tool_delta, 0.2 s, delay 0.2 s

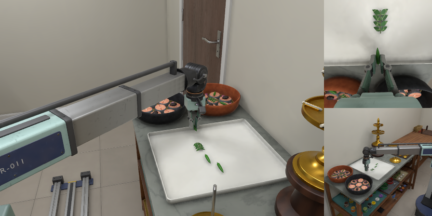R 113 595 925, 1 100 0, -98 1 -22, 10. Base. Camera 647, -2 48 88, 100 3 0

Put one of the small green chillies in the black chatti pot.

R421530451500500474499 B500500500
